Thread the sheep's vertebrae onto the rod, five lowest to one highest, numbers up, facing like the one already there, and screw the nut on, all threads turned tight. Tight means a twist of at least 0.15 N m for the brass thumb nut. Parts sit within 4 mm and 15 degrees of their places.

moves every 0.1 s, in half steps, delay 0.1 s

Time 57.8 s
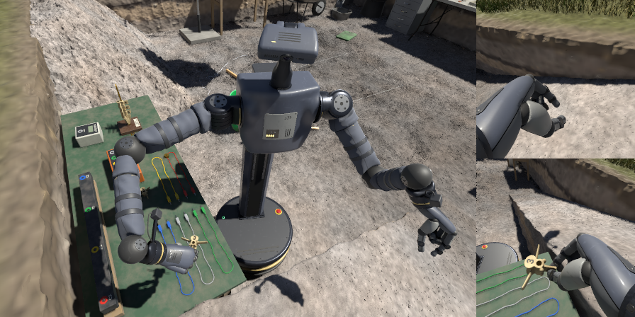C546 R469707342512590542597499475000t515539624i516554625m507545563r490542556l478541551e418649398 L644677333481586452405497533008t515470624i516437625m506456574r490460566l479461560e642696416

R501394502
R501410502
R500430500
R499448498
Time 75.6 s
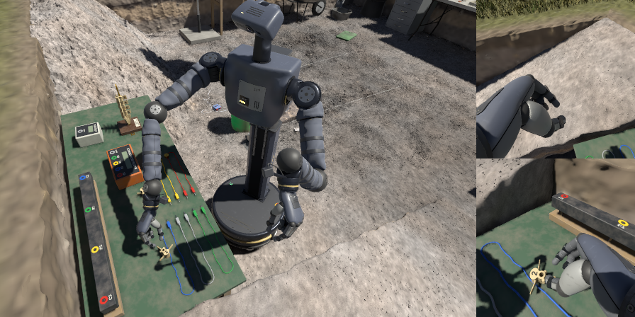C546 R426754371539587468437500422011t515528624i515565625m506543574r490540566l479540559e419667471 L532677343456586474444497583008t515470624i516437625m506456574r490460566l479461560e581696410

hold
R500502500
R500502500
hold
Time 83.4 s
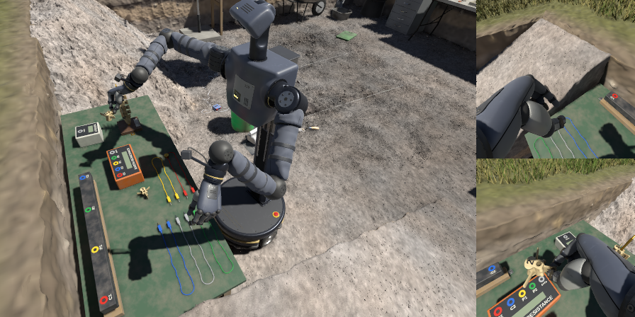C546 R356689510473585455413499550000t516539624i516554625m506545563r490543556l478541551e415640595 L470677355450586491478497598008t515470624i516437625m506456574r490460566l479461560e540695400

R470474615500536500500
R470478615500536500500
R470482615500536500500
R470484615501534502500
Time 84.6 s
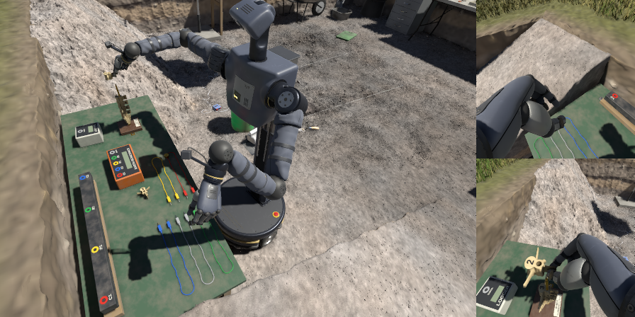C546 R338682576449584482464499593000t516539624i516554625m506545563r490543556l478541551e433647613 L470677355450586491478497598008t515470624i516437625m506456574r490460566l479461560e540696399

R497500508
hold
hold
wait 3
R499498498
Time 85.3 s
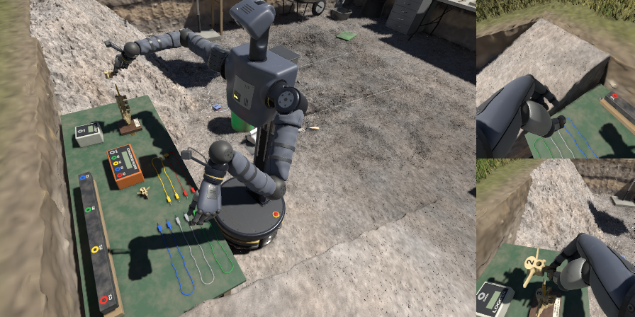C546 R338682578449584483466498594000t516539624i516554625m506545563r490543556l478541551e433647614 L470677355450586491478497598008t515470624i516437625m506456574r490460566l479461560e540696399

hold
hold
hold
R513504496
R524508490503498501500
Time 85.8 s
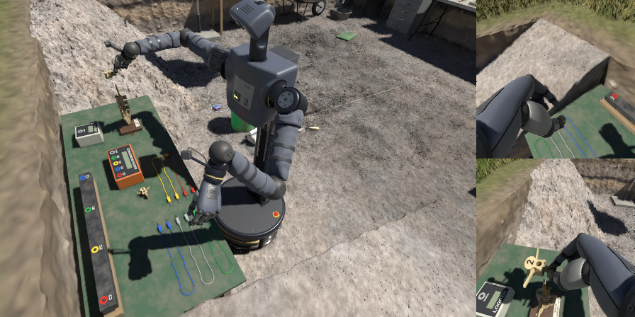C546 R338682578449584483466498594000t516539624i516554625m506545563r490543556l478541551e433647614 L470677355450586491478497598008t515470624i516437625m506456574r490460566l479461560e540696399

R522516491
R517524494500498500500
R508528498
R502528499
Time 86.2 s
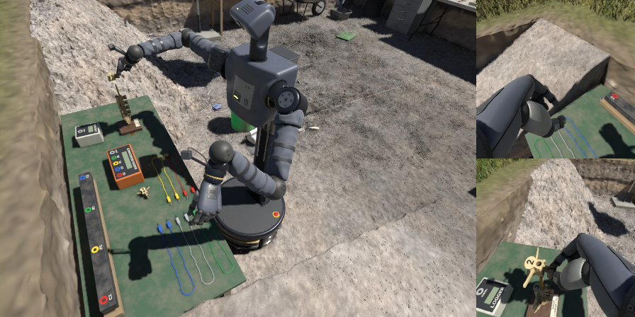C546 R342686576449584483465498594000t516539624i516554625m506545563r490543556l478541551e435647615 L470677355450586491478497598008t515470624i516437625m506456574r490460566l479461560e540696399

R500524500
R500520500
R500518500
R502518499
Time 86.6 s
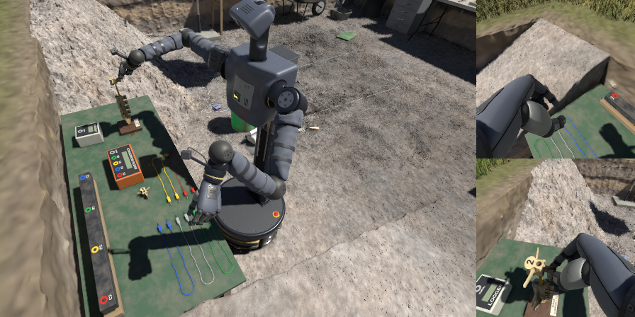C546 R342691576449584483465498594000t516539624i516554625m506545563r490543556l478541551e435647615 L470677355450586491478497598008t515470624i516437625m506456574r490460566l479461560e540696399

R500518500
R500518500
hold
R502504499
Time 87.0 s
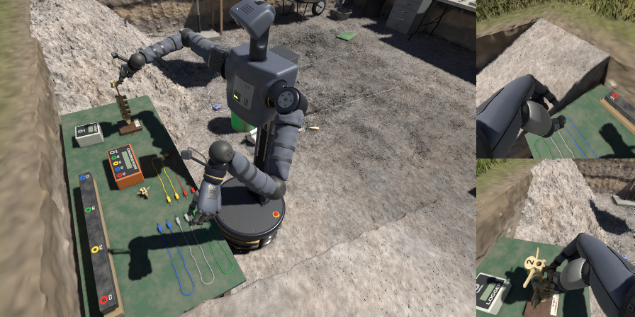C546 R342694576449584483465498594000t516539624i516554625m506545563r490543556l478541551e435647615 L470677355450586491478497598008t515470624i516437625m506456574r490460566l479461560e540696399

hold
hold
R500518500
R501540502
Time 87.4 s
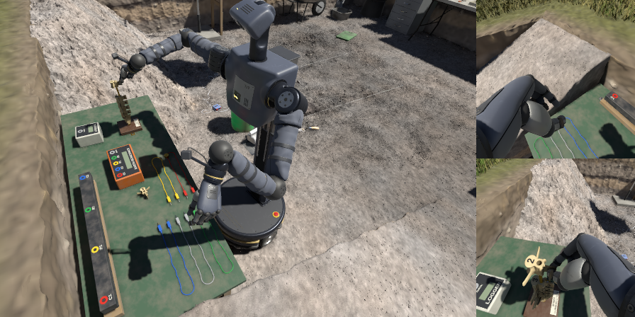C546 R342695576449584483465498594000t516539624i516554625m506545563r490543556l478541551e435647615 L470677355450586491478497598008t515470624i516437625m506456574r490460566l479461560e540696399

R501560502
R500566500
R500550500t501512495
R502526499t501509497i502490496
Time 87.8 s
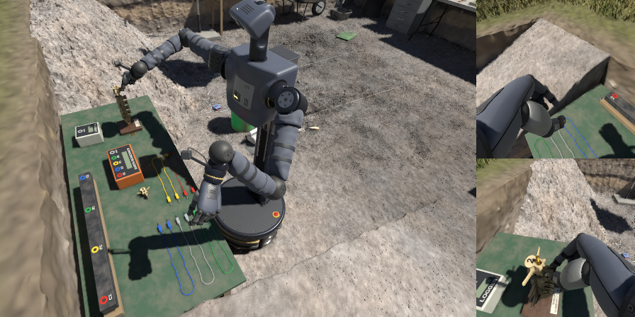C546 R342708576449584483465498594000t516539624i516554625m506545563r490543556l478541551e432646613 L470677355450586491478497598008t515470624i516437625m506456574r490460566l479461560e540696399

R502508499t500503499i500496499
Rt500499500i500501500
Rt500498500i500502500
Rt501497500i500503500
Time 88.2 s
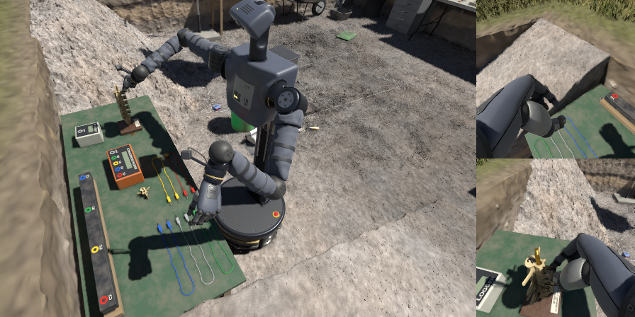C546 R342710576449584483465498594000t516537624i516555626m506545563r490543556l478541551e432646612 L470677355450586491478497598008t515470624i516437625m506456574r490460566l479461560e540696399

Rt500497500i499504500
Rt500494500i499507500m500498503r500500503l500499502
Rt499496500i499506500m500499504r500499504l501498505
Rt499497500m500499508r500498507l500499504
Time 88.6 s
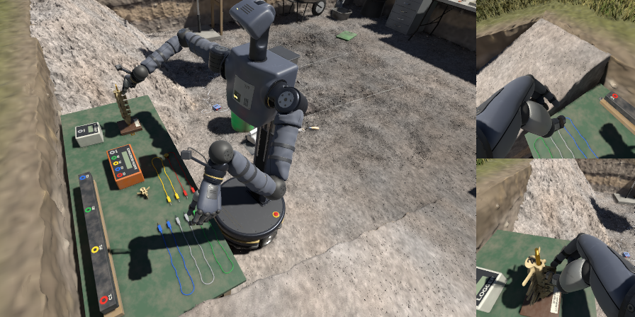C546 R342710576449584483465498594005t516532624i516560625m507544565r490542557l478541552e432646612 L470677355450586491478497598008t515470624i516437625m506456574r490460566l479461560e540696399

Rr500499504
Rm500500503r500501503l500500502
Rm500500502r500500502
Rm500500502r500500502
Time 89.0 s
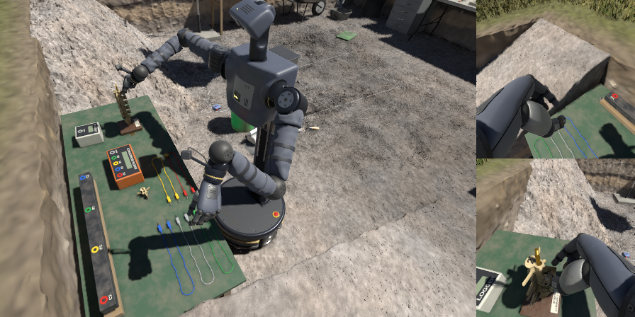C546 R342710576449584483465498594008t515531624i515563626m507543571r490542563l478540557e432646612 L470677355450586491478497598008t515470624i516437625m506456574r490460566l479461560e540696399

Rl501500502
Rm500500502r500500502
R503498501t500498501i500502500
R510492506r500499501l500499501
R520482513t500498500
R534472519e540512527
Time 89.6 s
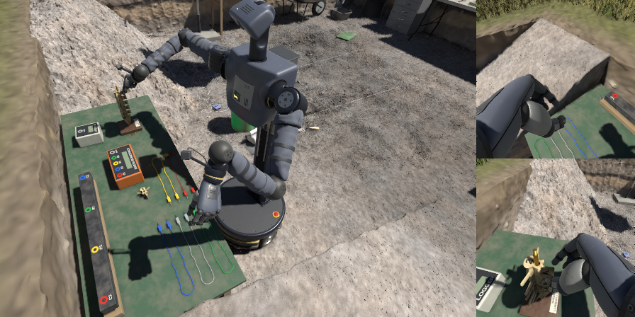C546 R344708577449584483465498594010t515529625i515565626m507543574r490540566l478539559e434647614 L470677355450586491478497598008t515470624i516437625m506456574r490460566l479461560e540696399

R545466518e549518531
R556472492e538514523
R563482460e516504510
R562502422501496497500e480496487
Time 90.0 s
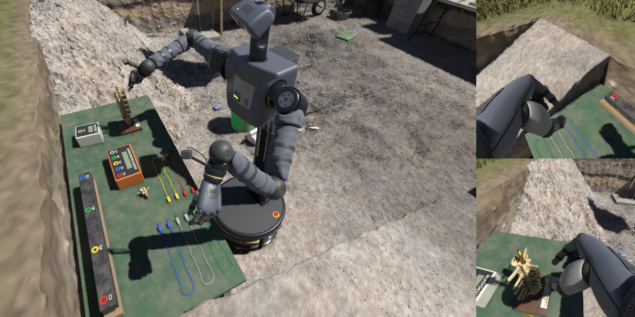C546 R356702576448584483465498594011t515528624i515565626m507543574r490540566l478539559e442649619 L470677355450586491478497598008t515470624i516437625m506456574r490460566l479461560e540696399

R557518395503494496500
R550530381503494496500
R543534380500494496500
R541538381500494496500
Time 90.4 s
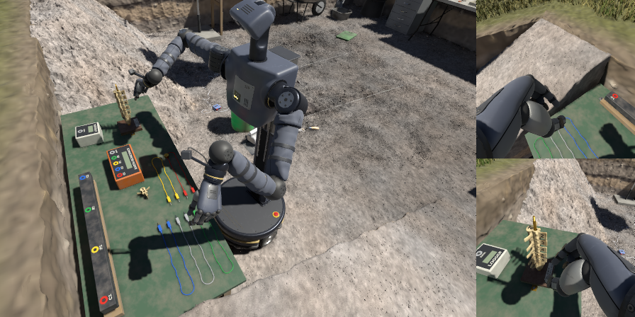C546 R367707552451585482461497592011t515528624i515565626m507543574r490540566l478539559e427646609 L470677355450586491478497598008t515470624i516437625m506456574r490460566l479461560e540696399

R539538385500494496500
R532536394500494496500
R527530406501494497500e447522417
R527530411501494497500e461552426
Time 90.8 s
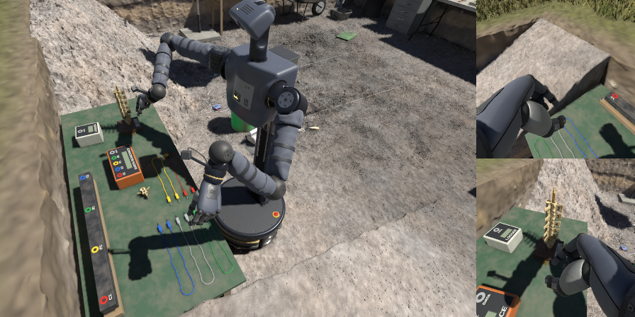C546 R374715529454586480457498590011t515528624i515565626m507543574r490540566l478539559e411646589 L470677354450586491478497598008t515470624i516437625m506456574r490460566l479461560e540696399

R529538401500494496500e469578419
R531544388500494496500e473586406
R533548383500494496500e481584395
R532546381499494498500e490572391
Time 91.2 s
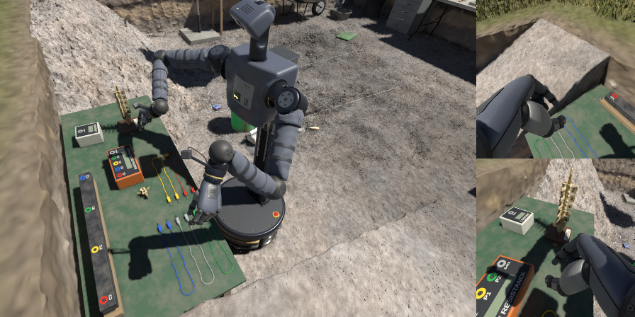C546 R381724506457588479453499588011t515528624i515565626m507543574r490540566l478539559e405664569 L470677355450586491478497598008t515470624i516437625m506456574r490460566l479461560e540696399

R531546382501494497500e498560389
R531548384501494497500e505550388
R531550384501492497500e514544388
R530552385501492497500e521538389
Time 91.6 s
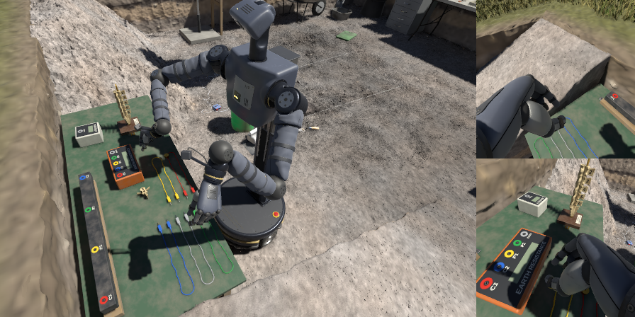C546 R388735480460589478449499586011t515528624i515565626m507543574r490540566l478539559e407676544 L470677355450586491478497598008t515470624i516437625m506456574r490460566l479461560e540696399

R531554386500494496500e531534391
R529556392500494496500e538532396
R526554404499494498500e543528407
R523548421499494498500e542522423
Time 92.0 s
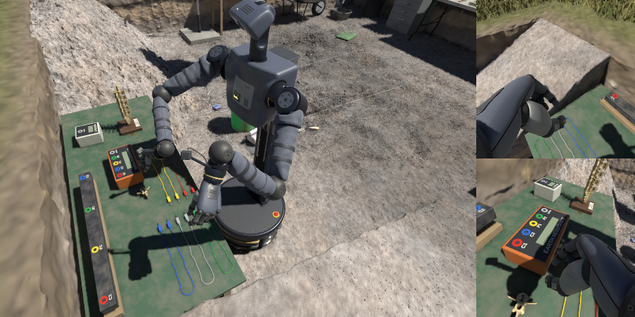C546 R393745459463590477446499584011t515528624i515565626m507543574r490540566l478539559e412681526 L470677354450586491478497598008t515470624i516437625m506456574r490460566l479461560e540696399

R518540442
R510530462500496500500
R504516482
hold
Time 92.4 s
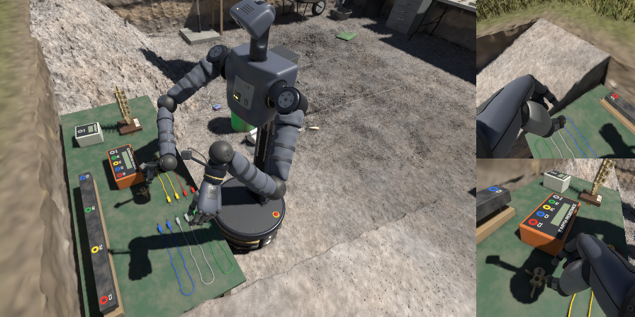C546 R397753448464590476444500583011t515528624i515565626m507543574r490540566l478539559e420685513 L470677354450586491478497598008t515470624i516437625m506456574r490460566l479461560e540696399

hold
hold
hold
R498524501499500498500
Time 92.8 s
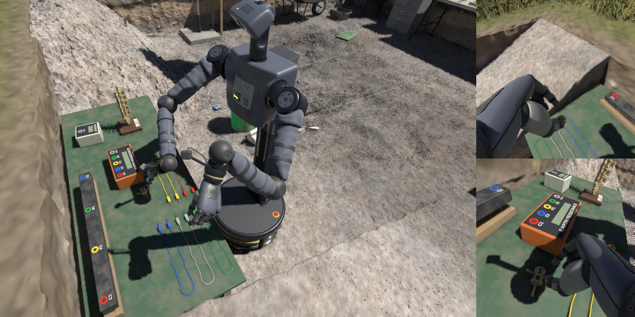C546 R397753448464590476443500582011t515528624i515565626m507543574r490540566l478539559e421685512 L470677355450586491478497598008t515470624i516437625m506456574r490460566l479461560e540696399

R496550500t500501500i500499500
R496556502
R498548501t500503500i500497500
R500536500t500505499i500495499
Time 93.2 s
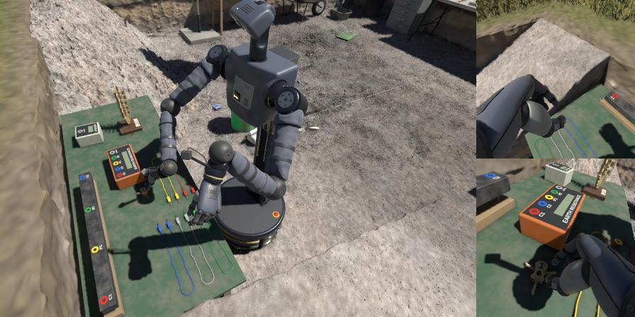C546 R396764448465590476444500583009t515529624i515564626m507543574r490540566l478539559e425690511 L470677355450586491478497598008t515470624i516437625m506456574r490460566l479461560e540696399

R501524502t500502500i500498500
R501512502t500503499i500496499
Rt500500501i500501500
R500500500
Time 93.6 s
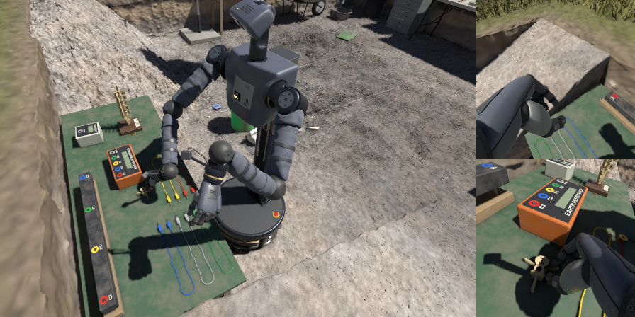C546 R396767448465590475443500582004t515532624i516560625m507543574r490540566l478539559e427691510 L470677355450586491478497598008t515470624i516437625m506456574r490460566l479461560e540696399

hold
Rt500504500i500497501
Rt500506499i500496500
Rt500506500i501494500
Rt500505500i501494500
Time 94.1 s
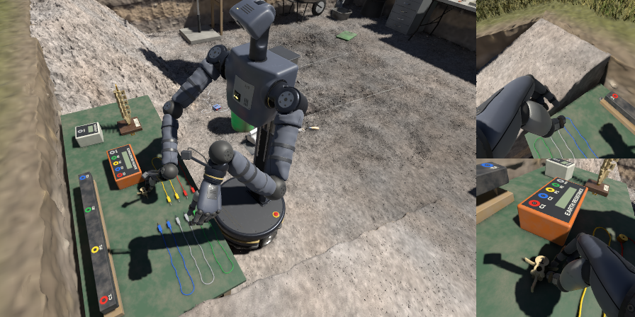C546 R396767448465590475443500582000t515537624i516557626m507543574r490540566l478539559e427691510 L470677355450586491478497598008t515470624i516437625m506456574r490460566l479461560e540696399

Rt500504500i501495500
Rt500502499i500497499
Rt501507497i501493497m500500499r500500499l501501499
Rt501512495i502488495m500500497r500500497l501501497
